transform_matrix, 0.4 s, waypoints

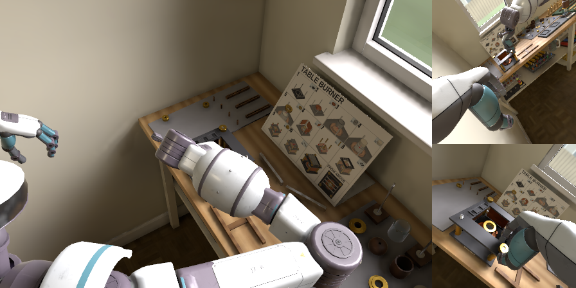R 600 -303 132, 0 0 -100, 75 -66 0, 24, tips 21 36 153, 34 81 154, 9 80 153. L 501 178 255, 1 0 -100, -50 86 -1, 58, tips 21 -19 153, 30 -97 154, 6 -97 155. Base. Camera -123 -447 1100, 66 10 -75, 15 -99 0
right matrix: 0.664 0.748 0.003 0.600 0.748 -0.664 0.004 -0.303 0.006 0.000 -1.000 0.132; gripper: 0.024; thumb: 0.021 0.036 0.153; index: 0.034 0.081 0.154; middle: 0.009 0.080 0.153
left matrix: -0.864 -0.504 0.009 0.501 -0.504 0.864 -0.004 0.178 -0.006 -0.008 -1.000 0.255; gripper: 0.058; thumb: 0.021 -0.019 0.153; index: 0.030 -0.097 0.154; middle: 0.006 -0.097 0.155
base: 0.000 0.000 0.000

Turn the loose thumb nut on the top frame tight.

right matrix: 0.031 1.000 0.000 0.600 1.000 -0.031 0.003 -0.304 0.003 0.000 -1.000 0.135
left matrix: -0.864 -0.504 0.009 0.500 -0.504 0.864 -0.004 0.178 -0.006 -0.008 -1.000 0.255; thumb: 0.022 -0.019 0.153; index: 0.030 -0.098 0.155; middle: 0.006 -0.097 0.154
